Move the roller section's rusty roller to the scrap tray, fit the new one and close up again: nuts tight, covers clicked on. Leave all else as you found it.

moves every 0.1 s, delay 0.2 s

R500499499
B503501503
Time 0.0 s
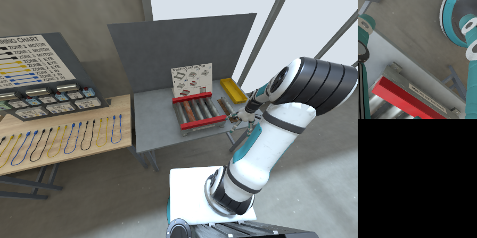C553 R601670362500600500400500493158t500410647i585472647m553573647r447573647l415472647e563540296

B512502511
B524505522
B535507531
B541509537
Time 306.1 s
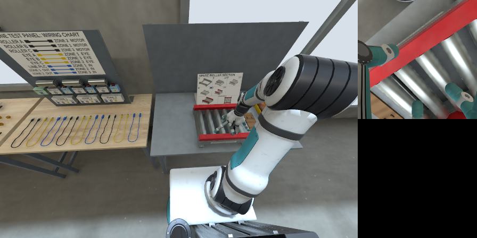C553 R584670356500600500494500600085t500449646i612463629m529541647r471541647l391465633e556535289

hold
hold
hold
hold
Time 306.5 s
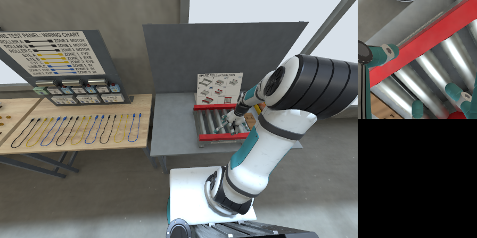C553 R584670356500600500494500600085t500449646i613463629m529541647r471541647l391465633e556535290

hold
hold
hold
hold
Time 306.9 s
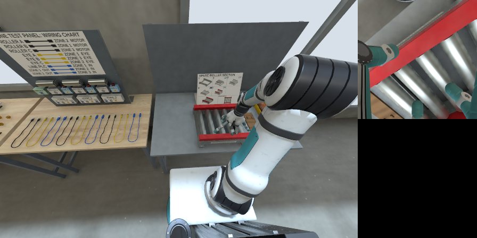C553 R584670356500600500494500600085t500449646i613463629m529541647r471541647l391465633e556535290

hold
hold
hold
hold
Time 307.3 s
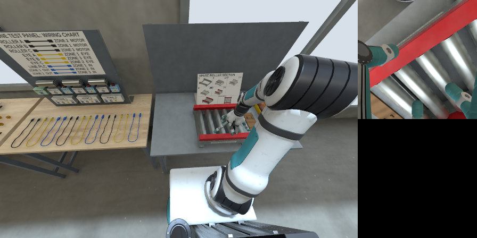C553 R584670356500600500494500600085t500449646i613463629m529541647r471541647l391465633e556535290

done
